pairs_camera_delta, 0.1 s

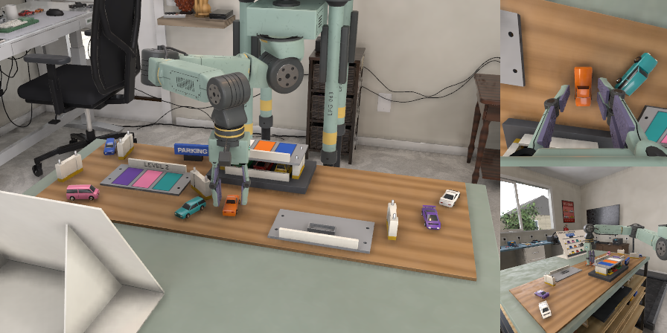R -43 65 1227, 0 89 45, -99 -4 10, 48. Base. Camera 646, -1 -90 -45

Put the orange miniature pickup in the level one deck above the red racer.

position x=+0 y=+9 z=+4 rotation rx=-0.1 ry=+0.0 rz=-0.1 grip=-24 | base forward=+0 left=+0 turn_left=+0.0
